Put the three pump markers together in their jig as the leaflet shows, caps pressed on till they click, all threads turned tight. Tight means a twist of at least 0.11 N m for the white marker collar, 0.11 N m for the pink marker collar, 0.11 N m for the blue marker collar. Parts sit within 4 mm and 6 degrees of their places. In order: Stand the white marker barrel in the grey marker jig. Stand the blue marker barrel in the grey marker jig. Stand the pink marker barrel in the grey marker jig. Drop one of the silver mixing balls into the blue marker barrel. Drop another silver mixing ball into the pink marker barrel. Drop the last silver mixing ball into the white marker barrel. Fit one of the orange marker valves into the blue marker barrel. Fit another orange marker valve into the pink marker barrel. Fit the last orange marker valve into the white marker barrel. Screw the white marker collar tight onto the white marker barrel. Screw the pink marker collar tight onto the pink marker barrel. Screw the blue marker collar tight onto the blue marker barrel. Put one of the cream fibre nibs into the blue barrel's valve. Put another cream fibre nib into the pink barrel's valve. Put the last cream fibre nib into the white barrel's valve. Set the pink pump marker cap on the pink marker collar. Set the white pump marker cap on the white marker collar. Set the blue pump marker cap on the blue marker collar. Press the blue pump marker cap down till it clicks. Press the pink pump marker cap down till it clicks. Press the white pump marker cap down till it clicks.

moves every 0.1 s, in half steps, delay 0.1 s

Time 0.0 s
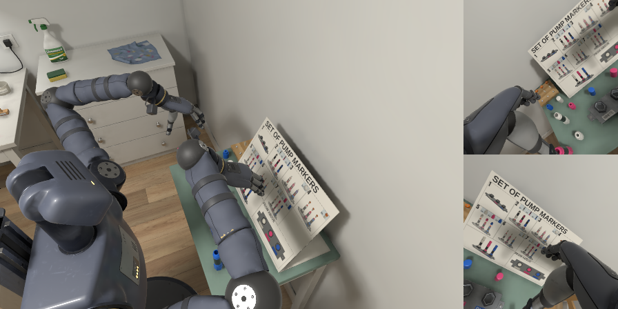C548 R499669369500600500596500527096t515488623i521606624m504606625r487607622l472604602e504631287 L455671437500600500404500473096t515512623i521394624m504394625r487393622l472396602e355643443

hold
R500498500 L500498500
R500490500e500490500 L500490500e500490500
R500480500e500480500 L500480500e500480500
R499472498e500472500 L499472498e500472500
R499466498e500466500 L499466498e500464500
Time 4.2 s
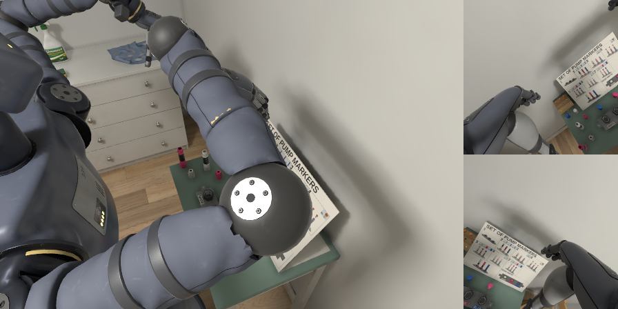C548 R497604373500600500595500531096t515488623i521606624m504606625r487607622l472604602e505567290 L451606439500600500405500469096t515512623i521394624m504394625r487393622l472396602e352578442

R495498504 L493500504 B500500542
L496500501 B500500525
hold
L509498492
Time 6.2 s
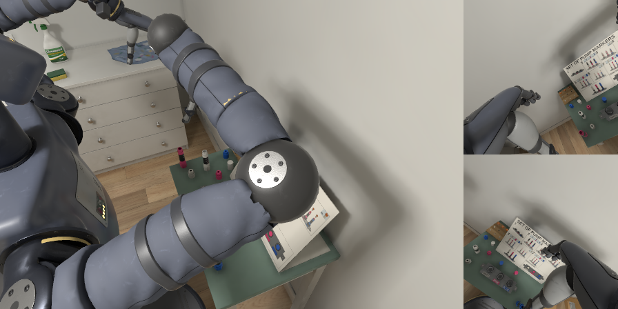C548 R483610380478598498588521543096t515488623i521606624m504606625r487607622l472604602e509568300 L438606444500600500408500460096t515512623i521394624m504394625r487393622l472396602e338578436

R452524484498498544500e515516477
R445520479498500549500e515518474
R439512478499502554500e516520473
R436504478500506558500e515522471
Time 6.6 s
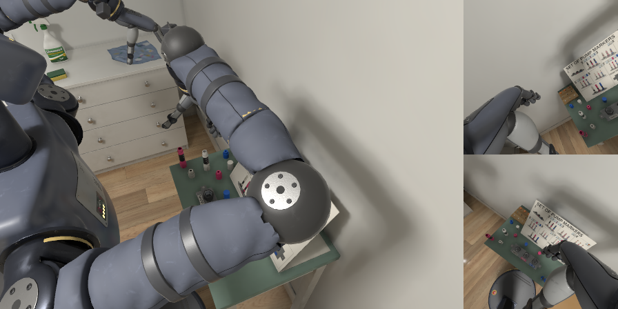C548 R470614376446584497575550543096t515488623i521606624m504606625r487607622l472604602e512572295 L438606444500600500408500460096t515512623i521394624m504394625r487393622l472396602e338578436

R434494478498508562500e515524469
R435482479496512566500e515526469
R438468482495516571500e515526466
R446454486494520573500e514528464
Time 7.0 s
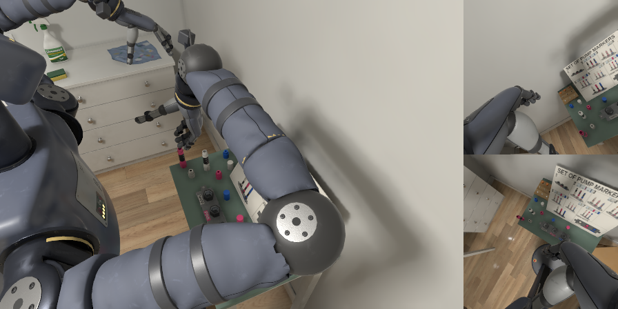C548 R455610372413550502547580537096t515488623i521606624m504606625r487607622l472604602e516577288 L438606444500600500408500460096t515512623i521394624m504394625r487393622l472396602e338578436

R457442492493524577500e511526461
R469430498491528579500e510528460
R485422507487534580500e510530460
R503414516482540584500e507526459
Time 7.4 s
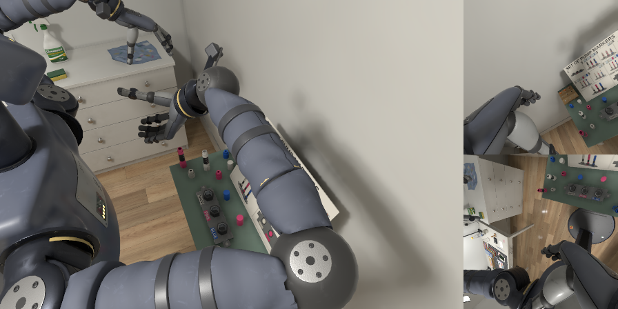C548 R445595372402495520501596528096t515488623i521606624m504606625r487607622l472604602e518582280 L438606444500600500408500460096t515512623i521394624m504394625r487393622l472396602e338578436

R524414525476544586500e506524461
R544416530471546586500e504524462
R564424535466548587500e502516462
R580438534461548589500e498510464
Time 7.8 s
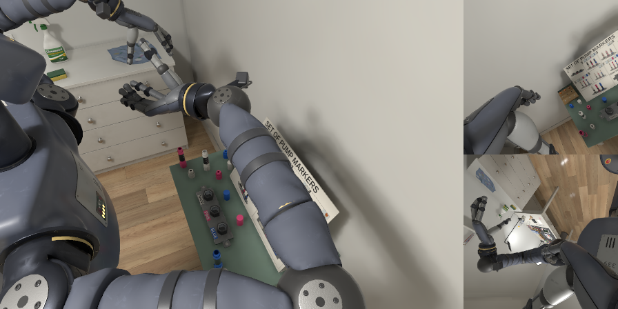C548 R453574379435447555448583519096t515488623i521606624m504606625r487607622l472604602e519587272 L438606444500600500408500460096t515512623i521394624m504394625r487393622l472396602e338578436

R591458533455548592500e498512464
R596480526452546591500e498514464
R595502519449544591500e497508469
R590524510448542592500
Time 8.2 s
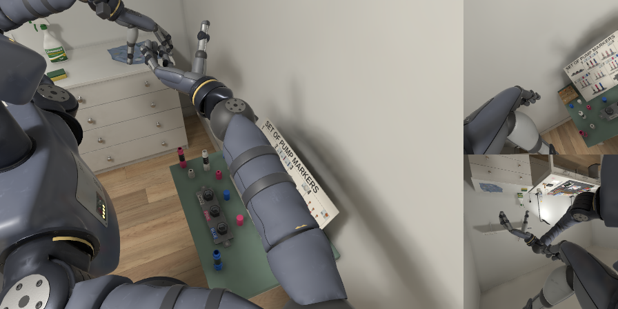C548 R476567387500450587411540523096t515488623i521606624m504606625r487607622l472604602e519589264 L438606444500600500408500460096t515512623i521394624m504394625r487393622l472396602e338578436

R580544498448540590500
R566562485447536585500e494500468
R552574474447534582500e493502474
R535582464446532578500e495504475
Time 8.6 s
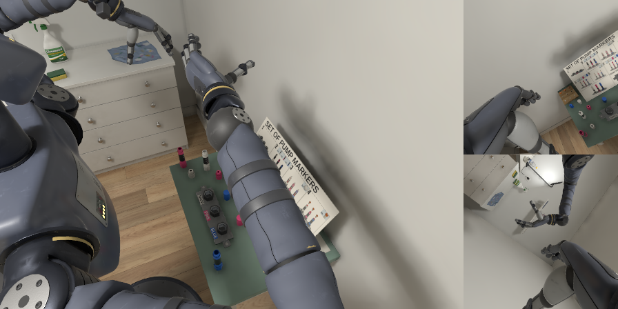C548 R494580386544503590411491545096t515488623i521606624m504606625r487607622l472604602e518590257 L438606444500600500408500460096t515512623i521394624m504394625r487393622l472396602e338578436

R521584453448532574500e493502477
R507582447448530568500e495504475
R495578441450528561500e495502478
R484572438452526557500e494500481
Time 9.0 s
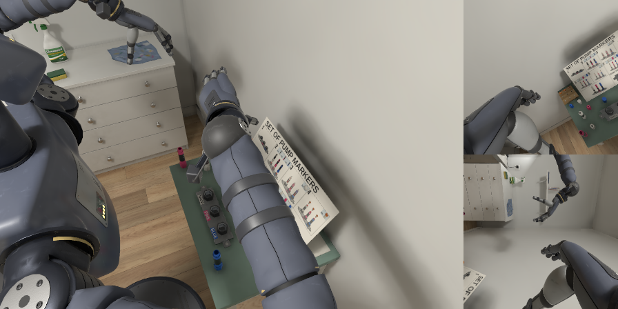C548 R498601374545561565437470571096t515488623i521606624m504606625r487607622l472604602e516591252 L438606444500600500408500460096t515512623i521394624m504394625r487393622l472396602e338578436

R475562434454522550500e494500481
R472554434457520545500
R471546435460518539500
R470538441463516534500
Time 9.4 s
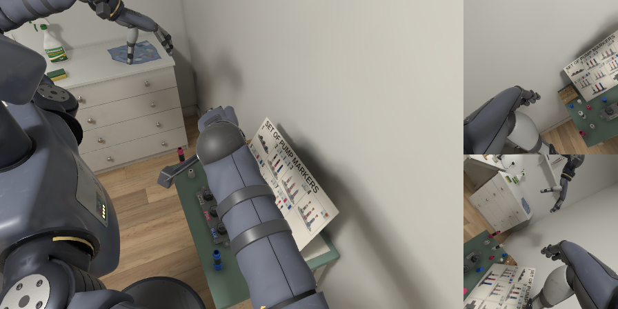C548 R491615358524591533461478589096t515488623i521606624m504606625r487607622l472604602e515591247 L438606444500600500408500460096t515512623i521394624m504394625r487393622l472396602e338578436

R472530445467514529500e497500490
R475522453470510523500e499504496
R479516460476508518500e498500494
R484512469480508514500e499500496
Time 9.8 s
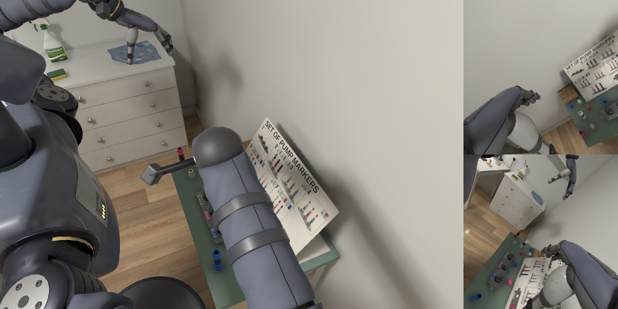C548 R485622346507599509473493596096t515488623i521606624m504606625r487607622l472604602e514591245 L438606444500600500408500460096t515512623i521394624m504394625r487393622l472396602e338578436

R488508476485506510500
R493504485492502507500
R498502494497500503500
hold
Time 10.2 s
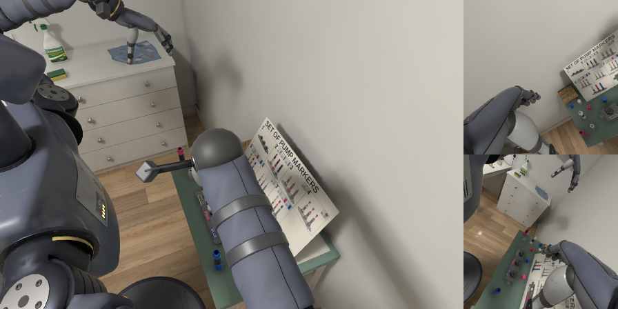C548 R482623341500600500476500597096t515488623i521606624m504606625r487607622l472604602e513591244 L438606444500600500408500460096t515512623i521394624m504394625r487393622l472396602e338578436

hold
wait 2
Li501500500r500513502l500503502
Li502500500m501500500r501546492l502524507
Li502500500m502500500r502561468l506556494
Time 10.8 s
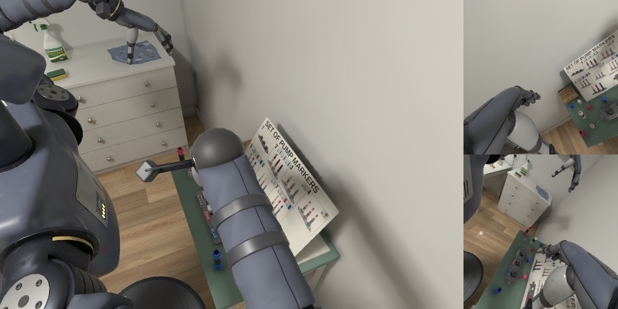C548 R482623341500600500476500597096t515488623i521606624m504606625r487607622l472604602e513591244 L438606444500600500408500460096t515512623i521394624m504394625r487396622l472396603e338578436

Lr502548450l507560465
Lr502520459l504536454
Ll501507468
Ll500499486
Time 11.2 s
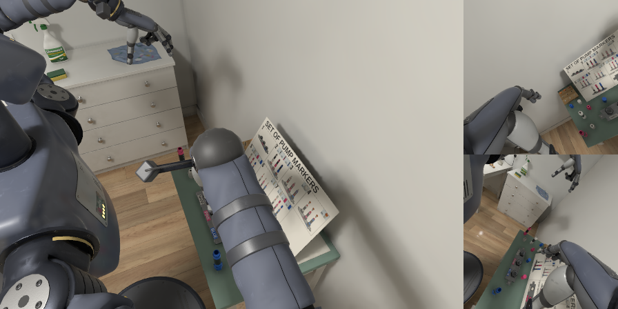C548 R482623341500600500476500597096t515488623i521606624m504606625r487607622l472604602e513591244 L438606444500600500408500460096t515512623i523394624m506394625r490460576l479462574e338578436

Lr500500495
Lr500499495
Ri501500500r500487501l500497502
Ri502500500m501500500r500460494l502476507
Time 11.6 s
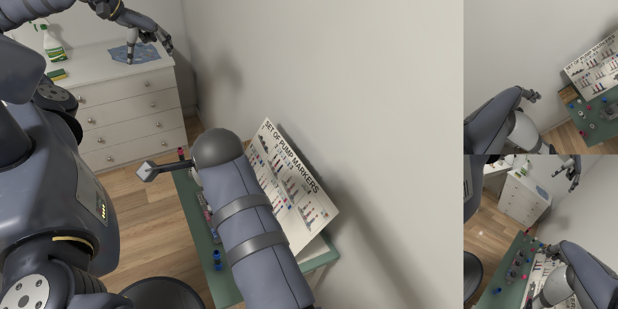C548 R482623341500600500476500597096t515488623i521606624m504606625r487607622l472604602e513591244 L438606444500600500408500460096t515512623i523394624m506394625r490460567l479461560e338578436

Ri502500500m502500500r502440468l506444494
Rm502500500r503451451l507440465
Rr503477455l504464454
Rl501493468
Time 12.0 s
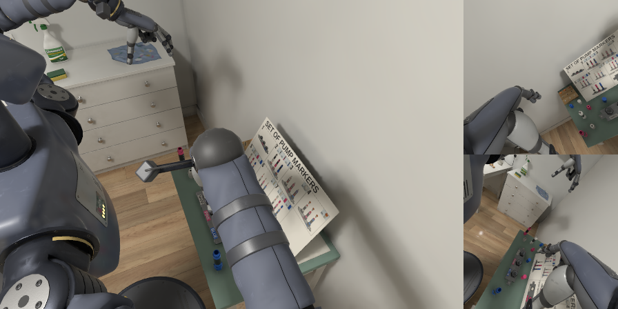C548 R482623341500600500476500597096t515488623i523606624m506606625r489544591l477547595e513591244 L438606444500600500408500460096t515512623i523394624m506394625r490460566l479461560e338578436

Rr500500492l500501486
Rt500501501i500497501m500498500r500500497 Lt500498501i500503501m500502500
R499512498t500510501i500487501m500490500l501500497 L504512499500504500500t500490501i500513501m500510500
R499532498t500512501i500486501m500488500 L510530499500512500500t500489501i500514501m500512500
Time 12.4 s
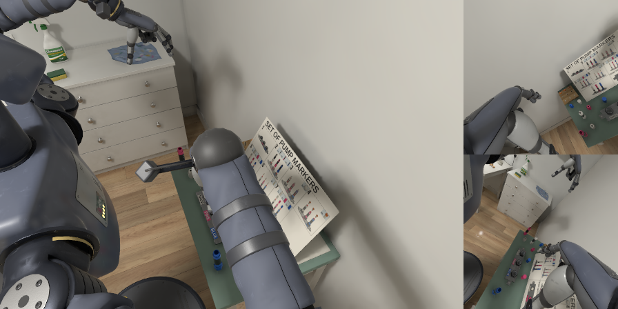C548 R482623341500600500476500597096t515488623i523605624m506606625r490540567l478539561e513591244 L438606444500600500408500460096t515512623i523395624m506394625r490460566l479461560e338578436

R500556500t500515501i501489500m500488500 L516554500500522500500t500487501i501511500m500512500
R501576502t500513500i501490500m500488500 L524574500500530500500t500488500i501510500m500512500
R501588502t500513500i500489500m500488500 L528586502500534500500t500488500i500511500m500512500
R500594500t500513500i500489500m500488500 L530592501500536500500t500489500i500511500m500512500
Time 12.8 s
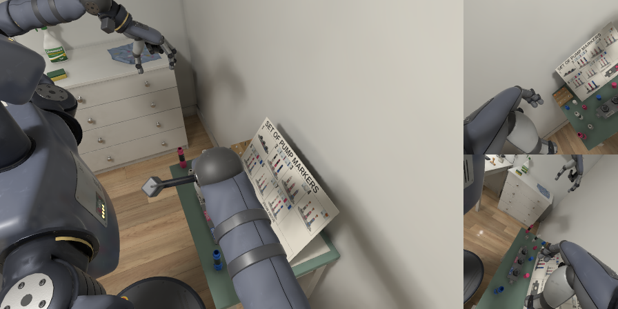C548 R482635341500600500476500597069t515505624i524588626m506590625r490540566l479539560e514597243 L442617444500600500403500474070t515496625i524412626m506410625r490460566l479461560e339582438

R500596500t500502500i500500499m500499500 L528592499500534500500t500499500i500500499m500501500
R500596500t501514499i499494500m500494499r500501498l500500499e497544497 L527592498500532500500t501486499i499506499m500506499r500500499l500499498
R500596500t500502500i500496500m500495500r500501500l499500500e497540497 L528592499502528499500t500497500i500504500m500505500r500501500l500499499
R500594500t500502500m500495500l500500501 L530592501502522499500t500497500m500505500r500500501
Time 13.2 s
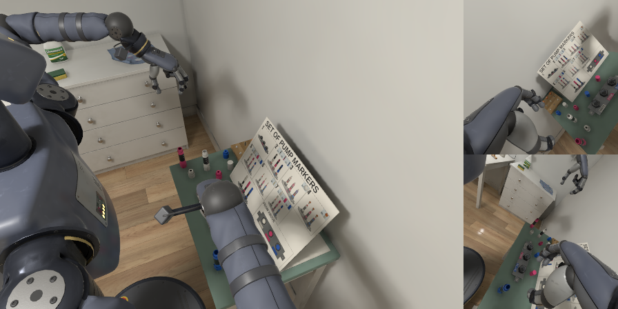C548 R482656341500600500476500597050t515516624i524580625m506582625r490540566l479539559e513608242 L448637444499600500400499500052t515487625i524420625m506418625r490460566l478461560e345586444

R500594500t500507499i500496499m500496499r499500500l501500500 L528592499500518500500t500493499i500504500m500504500r500499500
R500596500t499499500i500499500m500499500r500499500l501500500 L528592499500516500500t499500500i500501500m501501500r500499500
R500596500i500501500 L528592499502518499500t499501500i500499500
R500594500 L528590499502518499500
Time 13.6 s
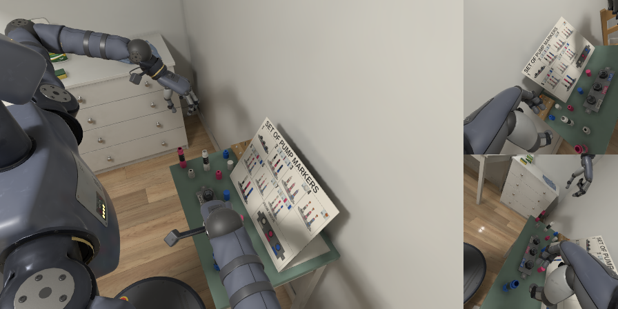C548 R482677341500600500476500597037t515523624i523574625m506575625r490540566l479539560e512619243 L455658444499600500401499516038t515479624i523426625m506425625r490459566l478460559e354594451

R500586500t500498500i500501500 L528590499500518500500t500501500i500499500
R502574499 L528592499500518500500
R502558499 L530592501500518500500
R500540500e497516505 L528590499500516500500
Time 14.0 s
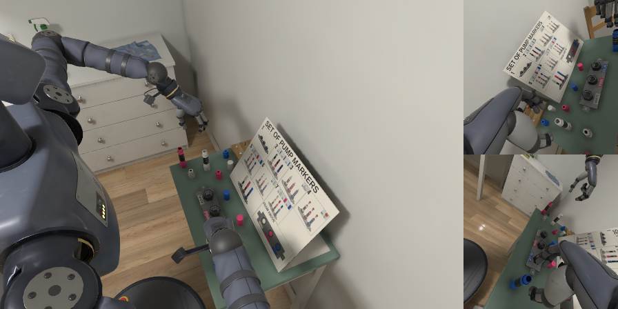C548 R482696341500600500476500597043t515518624i524576625m506576625r490540566l479539560e510629244 L461678444499600500404500529042t515482624i524424625m507424625r490459566l478460559e364605456

R500522500e500506506 L526582499502516499500
L523572499502514499500
R499500498 L517556498500510500500
L513538500500508500500
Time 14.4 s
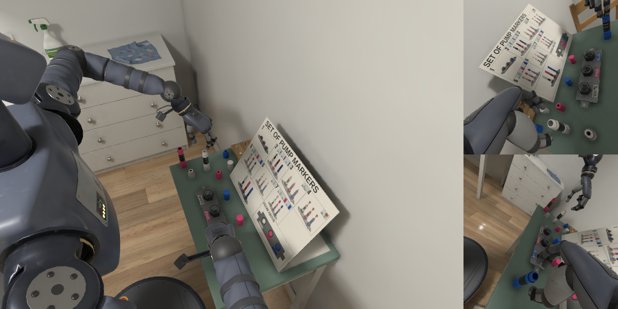C548 R482702341500600500476500597043t515518624i524576625m506576625r490540566l479539560e509631245 L467697443499600500409499541042t515482624i524424625m507424625r490459566l478460559e373617458

L506520500
hold
L500500500
hold
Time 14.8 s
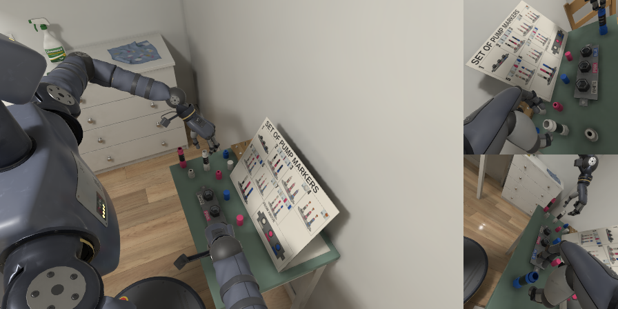C548 R482702341500600500476500597043t515518624i524576625m506576625r490540566l479539560e509631244 L469702443499600500410499544042t515482624i524424625m507424625r490459566l478460559e376621458

Lt500498500i500501500m500501500
L500508503t500495500i500505500m500505500
L500520506
L500530506t500496500i500505500m500505500
L500534503t500496500i500505500m500505500
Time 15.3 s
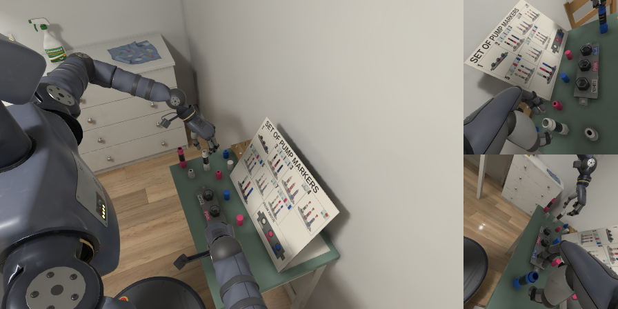C548 R482702341500600500476500597043t515518624i524576625m506576625r490540566l479539560e509631244 L469704444499600500410499544035t515478624i524428625m507428625r490459566l478460559e377622458

L500528500t500496500i500505500m500505500
L502520499t500496500i500505500m500505500
L500510500t500496500i500505500m500505500
Lt500496500i500505500m500505500
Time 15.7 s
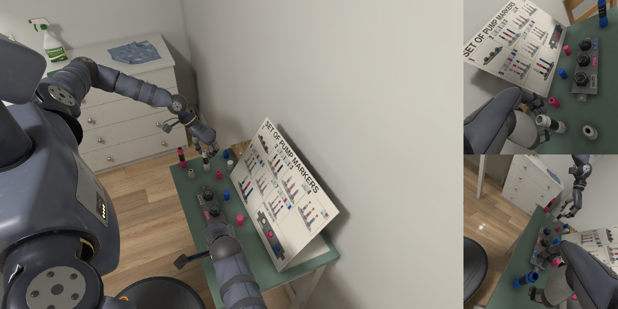C548 R482702341500600500476500597043t515518624i524576625m506576625r490540566l479539560e509631244 L469710444499600500410499544024t515474624i524434625m507434625r490459566l478460559e378626457

Lt500495500i500505500m500505500
Lt500501500i500505500m500505500
Lt500498499i500501499m500501499
Lt501491498i499503499m499502499r500500499l501500499
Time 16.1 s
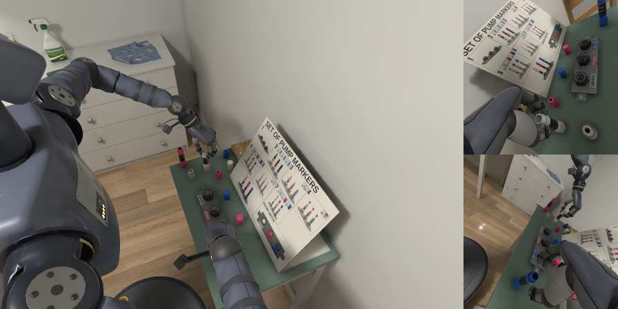C548 R482702341500600500476500597043t515518624i524576625m506576625r490540566l479539560e509631244 L469711444499600500410499544018t515472625i524439626m507439626r490459566l478460559e378626457

Lt502484496i499504498m499503498r500500497l501500497
Lt501484496i499506498m499506498
L500488497i499509497m500507497r500500497
L500472494r500500497l500500498
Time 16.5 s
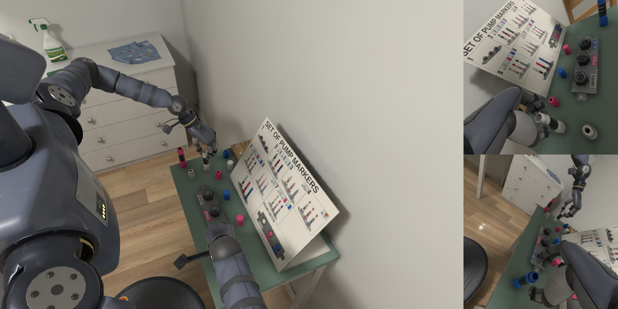C548 R482702341500600500476500597043t515518624i524576625m506576625r490540566l479539560e509631244 L469711444499600500410499544015t515469624i524438626m506440625r490459563l479460557e378626457

L503464473500504497500l500500498
L506466445500510497500r500500497l500499498
L507472423500514500500
L508478414500516503500t502486496r500499497l500499498e518502503
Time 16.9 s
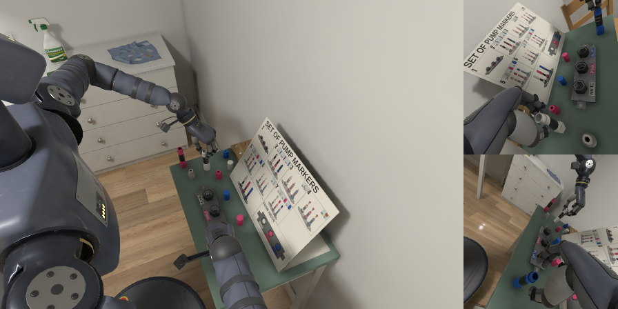C548 R482702341500600500476500597043t515518624i524576625m506576625r490540566l479539560e509631244 L469704438501600500412501547015t515469624i524439625m506440625r490460560l479460554e377623458

L510482413498516501500
L511482414500514500500
L507488423500510500500m500505498r500499498l500499498
L507494434500508500500
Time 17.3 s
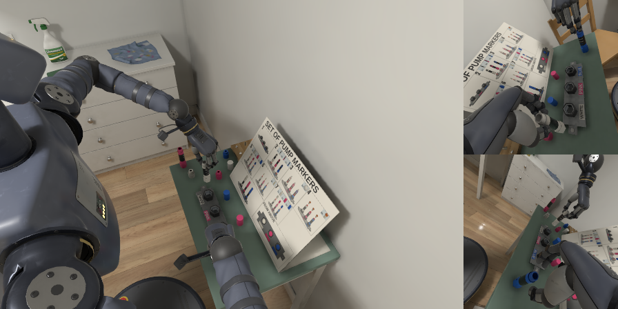C548 R482702341500600500476500597043t515518624i524576625m506576625r490540566l479539560e509631244 L471700419500600500418500557015t515469624i524439625m506440625r490459558l478459553e382625458

L504504452
L502512472
L501512486
hold
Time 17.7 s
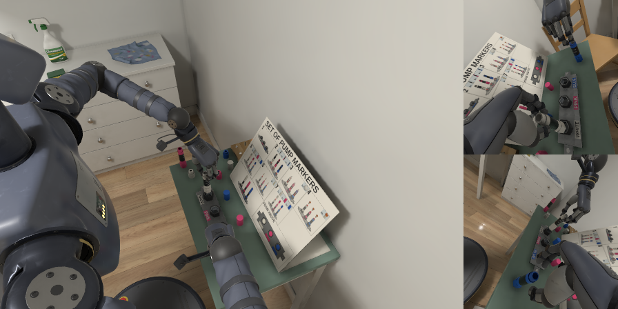C548 R482702341500600500476500597043t515518624i524576625m506576625r490540566l479539560e509631244 L472700408500600501420500560015t515469624i524439625m507440625r490458556l478458551e385629457

hold
hold
L498506501496502498500
L498512504494502500500
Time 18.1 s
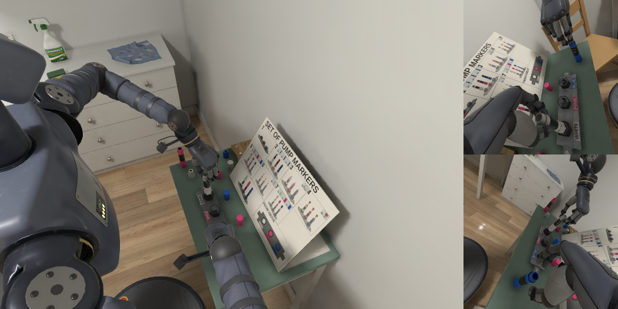C548 R482702341500600500476500597043t515518624i524576625m506576625r490540566l479539560e509631244 L472701408500600500420500560015t515469624i524439625m507440625r490458556l478458551e386630457

L498512504
L501512502
L500514500
L500518500
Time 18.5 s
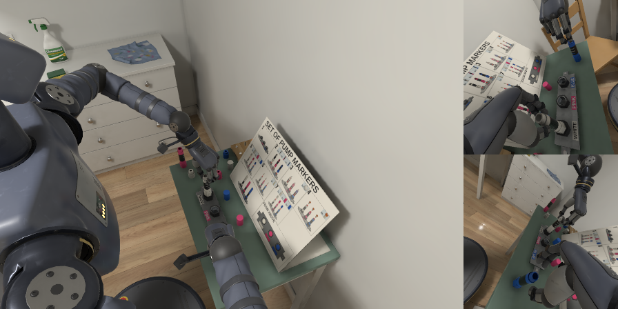C548 R482702341500600500476500597043t515518624i524576625m506576625r490540566l479539560e509631244 L472704408500600498420501561015t515469624i524439625m507440625r490458556l478458551e386631457

L500520500
L500518500
L500514500
L500510500
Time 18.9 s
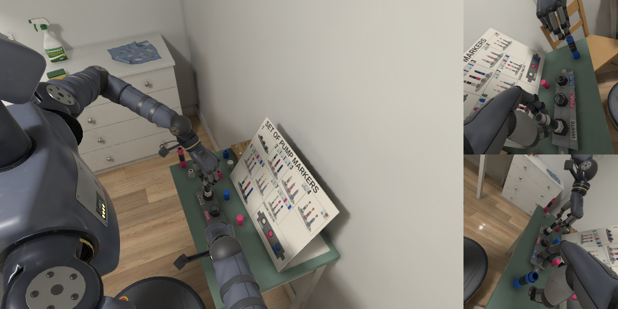C548 R482702341500600500476500597043t515518624i524576625m506576625r490540566l479539560e509631244 L472708408500600498420501561015t515469624i524439625m507440625r490458556l478458551e386632456

hold
hold
R501512504t500504500i500496500m500496500 L500504500t502489497i498507498m500504499r499499500
R501526507t500505500i500495500m500495500 Lt501496499i499502499m500501499r500499500
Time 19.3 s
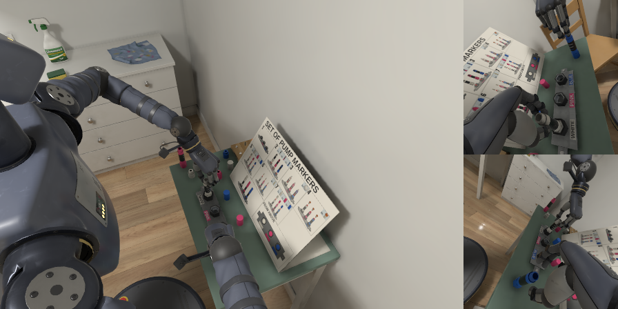C548 R482702341500600500476500597043t515518624i524576625m506576625r490540566l479539560e509631244 L472709408500600498420501561015t515469624i524439625m507440625r490458556l478458551e386633456

R501532504t500505500i500495500m500495500 Lt500501500i500499500m500499500r500501500
R500532503t500504500i500495500m500495500 Lt500502500i501498500m500498500r500501500
R500526500t500504500i500495500m500495500 Lt500503500i500497500m500497500
R500516500t500504500i500495500m500495500 L499500498t500504500i500496500m500496500
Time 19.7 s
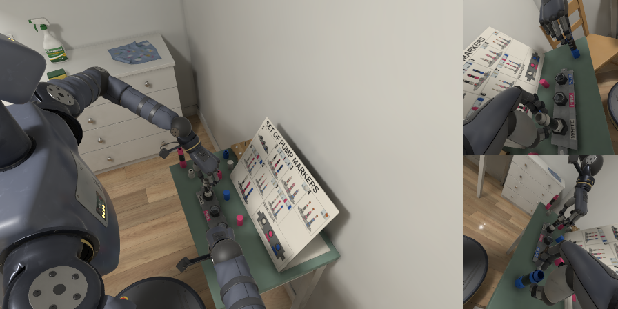C548 R482709342500600500476500597030t515524624i524569625m506569625r490540566l479539560e509634246 L472709408500600498420501561019t515472624i525436625m507439625r490458556l478458551e386633456

Rt500504500i500495500m500495500 L499494498t500511500i500489500m500487500r500500503l500502504
R499502498t500504500i500495500m500495500 L500488500t500509500i500489500m500488500r500501503l500501503
Rt500504500i500495500m500495500 L501476502r500501507l501502506
Rt500504500i500495500m500495500 L500462503i499497500l500500503
